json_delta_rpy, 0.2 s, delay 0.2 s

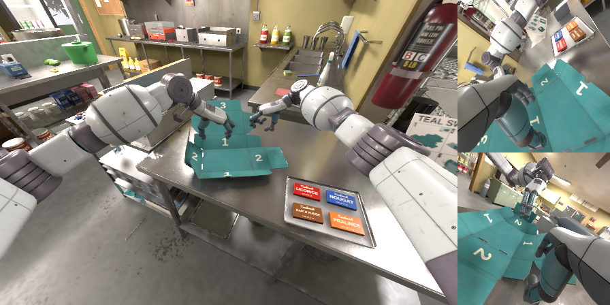R 907 -156 78, -2 30 -95, -6 95 30, 28, tips 24 24 134, 24 92 136, 8 54 93. L 779 57 133, 24 4 -97, -14 99 0, 82, tips 21 -7 153, 30 -110 155, 6 -109 155. Base. Head 0 42. Camera 204 0 549, 74 0 -67, 0 -100 0

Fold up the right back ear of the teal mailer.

{"right": {"position": {"x": 0.7, "y": -0.7, "z": -9.4}, "rotation": {"roll": -0.9, "pitch": 0.0, "yaw": -1.0}, "grip": 0.21, "thumb": {"thumb_x": -0.1, "thumb_y": 3.0, "thumb_z": -1.1}, "index": {"index_x": 0.2, "index_y": -2.8, "index_z": -0.6}, "middle": {"middle_x": 0.1, "middle_y": 0.5, "middle_z": -1.1}}, "left": {"position": {"x": 7.5, "y": 3.1, "z": -33.3}}}
